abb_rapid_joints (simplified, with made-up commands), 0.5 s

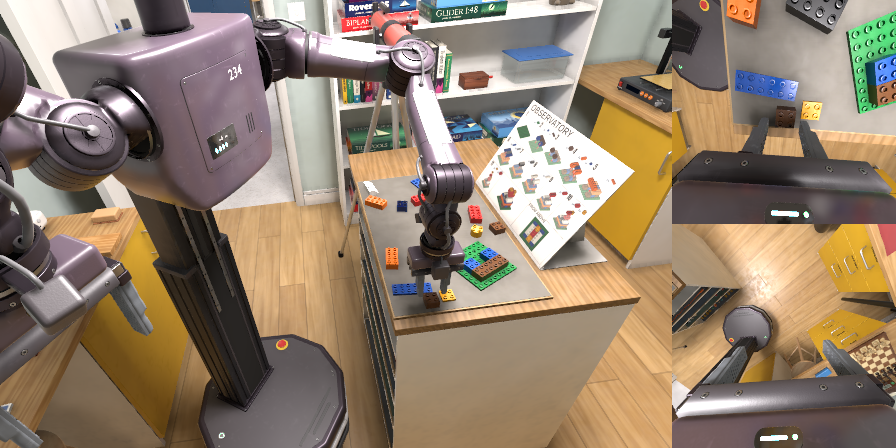R joints 29 137 -17 129 -77 43 115, 284 -419 1248, 0 0 -100, 0 -100 0, 110. L joints 81 26 -113 83 -62 -6 89, 484 130 879, 0 0 -100, 85 53 0, 44. Torso joints 850. Base. Camera 595 -483 1557, -39 68 -62, 90 44 -8
T_ROB_R: MoveAbsJ [29.4,136.8,-16.8,129.0,-76.6,42.9,114.9], v10, fine, tool0;
T_ROB_R: g_MoveTo 110.0;
T_ROB_L: MoveAbsJ [80.5,26.4,-112.6,83.0,-62.3,-5.6,89.0], v10, fine, tool0;
T_ROB_L: g_MoveTo 43.6;
Set_torso [849.9];
Set_base [0.0,0.0,0.0];

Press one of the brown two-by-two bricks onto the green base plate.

T_ROB_L: MoveAbsJ [77.6,24.9,-113.4,79.4,-59.8,-6.3,87.1], v60, fine, tool0;
Set_base [0.0,-0.1,0.0];
